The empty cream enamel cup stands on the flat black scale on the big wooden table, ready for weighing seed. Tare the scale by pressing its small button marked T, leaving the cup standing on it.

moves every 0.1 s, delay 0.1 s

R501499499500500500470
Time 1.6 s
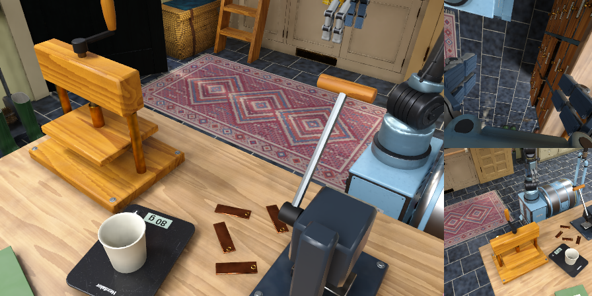C538 R575589486500600500437500422120

R496501494500499501500
R487504488500496501460
R475507480501493502460
R466509473501491503460
R460511468500490504466
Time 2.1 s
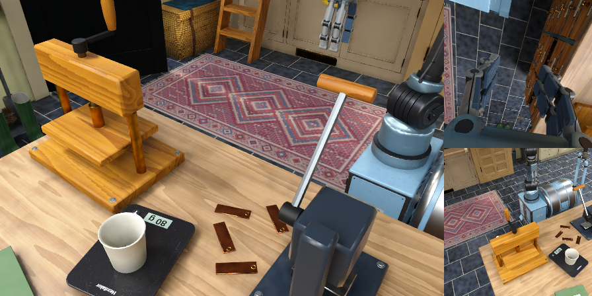C538 R569591481498600501443499418056

R457513465500489504460
R455513464500489504470
R455513464500488504500
R455513465500488505500
R455513465500488505500
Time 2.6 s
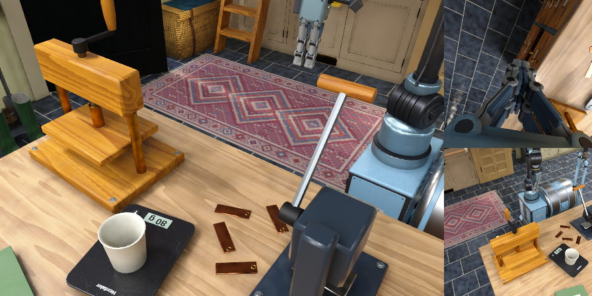C538 R546597464492600500460497409000

R455513465500489505500
R455513465500489504500
R455514464500488505500
R454514464500488505500
R455513465500488505500
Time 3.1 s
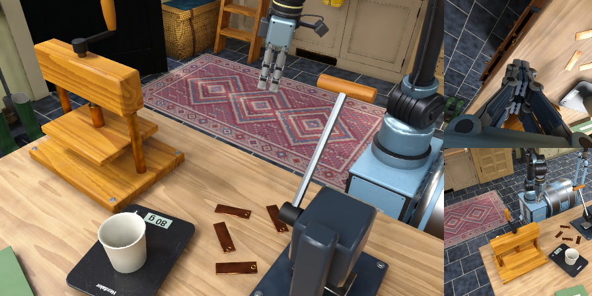C538 R523604447485599498479495402000

R455513465500489504500
R456514465500488504500
R455514465500488505500
R455514465500488505500
R455513465500489505500
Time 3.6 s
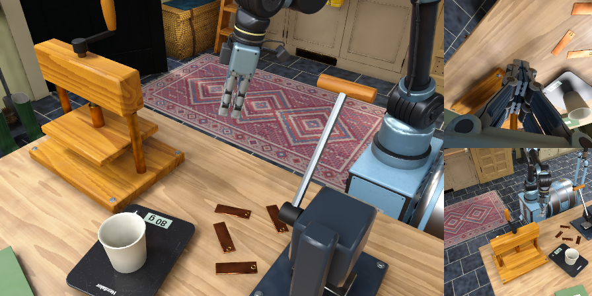C538 R500611429479598495500495400000

R455514465500489505500
R456514465500488505500
R455514465500488505500
R456514465500488505500
R455514465500489505500
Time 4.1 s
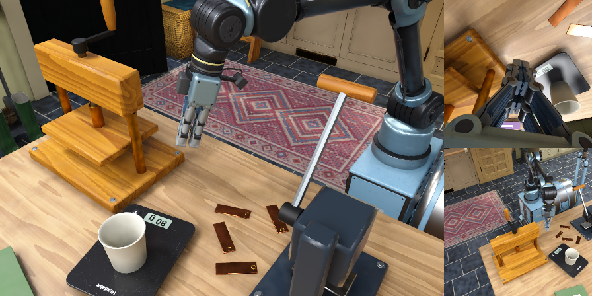C538 R478619412474596491520497402000

R456514465500489504500
R457513467500489504500
R461513470500489504500
R468511475500491504500
R474508480500493504500
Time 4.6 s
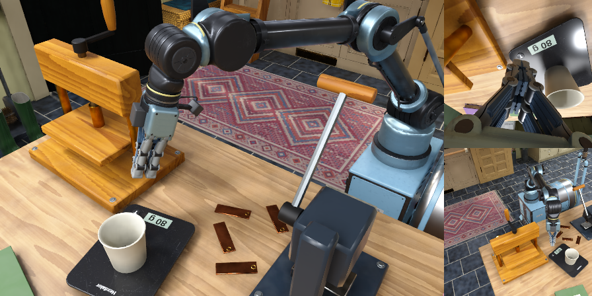C538 R456626396470595487538499408000

R484504487
R493501494
hold
hold
hold
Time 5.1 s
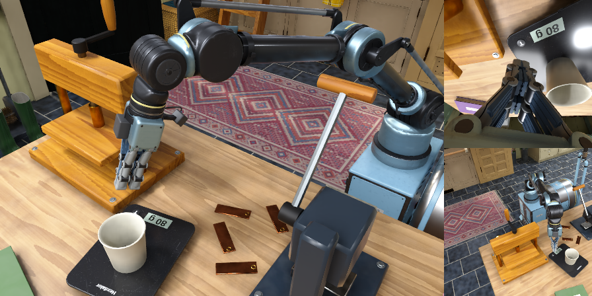C538 R451628391468594485543500409000

hold
R501499499500499500500
R502498499
R502498499500500500500
hold
hold
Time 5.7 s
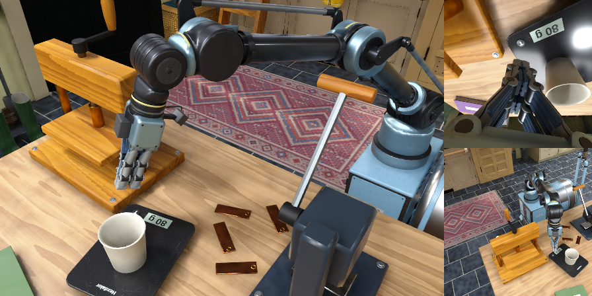C538 R451627391468594485543500410000

R500501499
R498507499
R496516499
R495525499
R495531498
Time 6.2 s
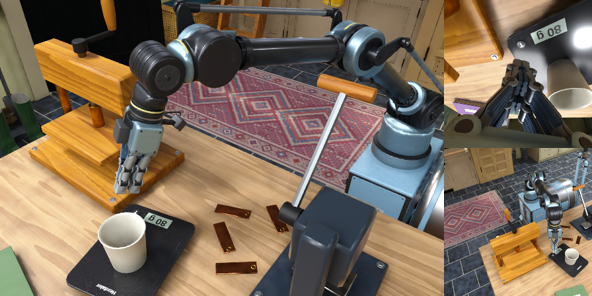C538 R450632391468594485543500410000

R496531498
R498526499
R500518499
R501512499
R501509499
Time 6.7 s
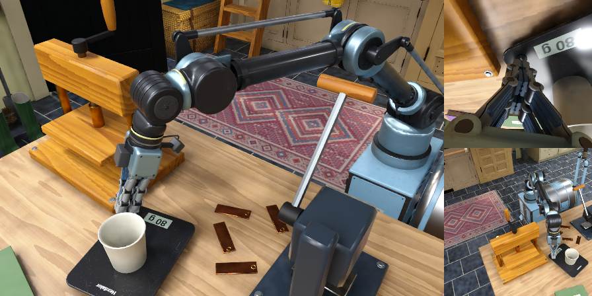C538 R448645391468594485543500410000

R501507500
R501505500
hold
hold
R500494499
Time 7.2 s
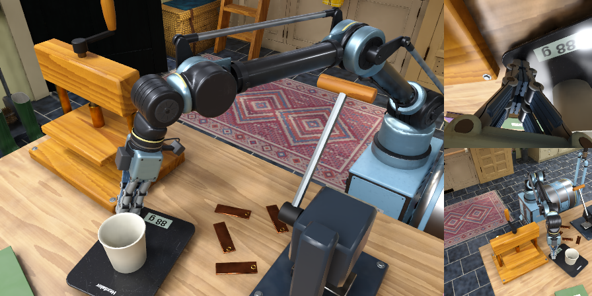C538 R448646391468594485543500410000

R500482499
R503465500
R506454500500500500540
R514449500500500500540
R521451500500500501540
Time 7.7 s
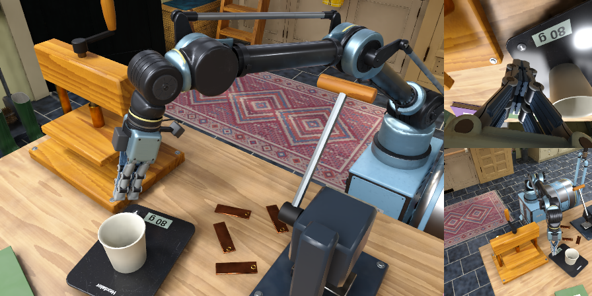C538 R449632391469594485543500410004

R531454501500500501540
R536462501500500501540
R536473501500500500540
R531484501500500500540
R518493500500500500533
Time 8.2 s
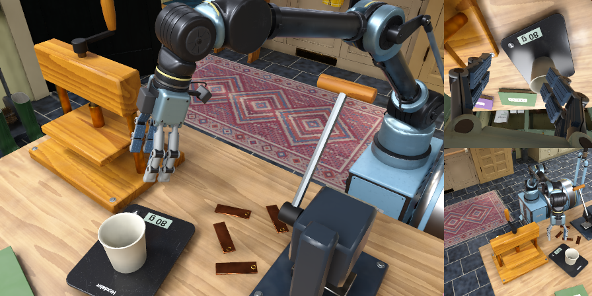C538 R464614392468594485543500410100

R509496499
hold
hold
hold
hold
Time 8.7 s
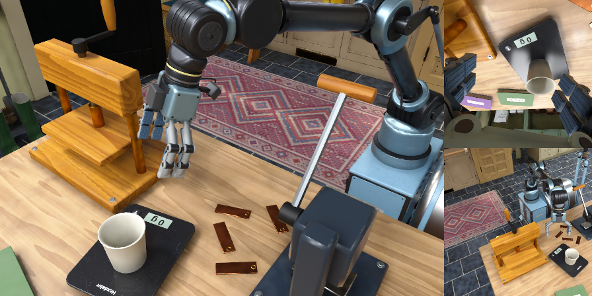C538 R467613392468594485543500410120

hold
hold
hold
hold
hold
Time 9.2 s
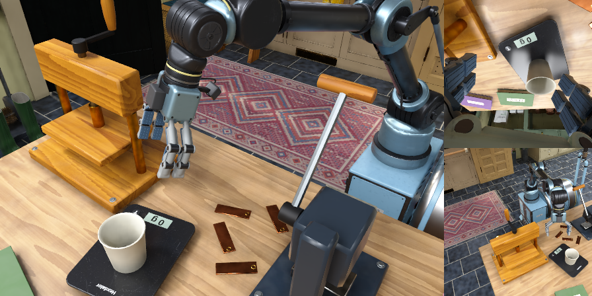C538 R467613392468594485543500410120

done
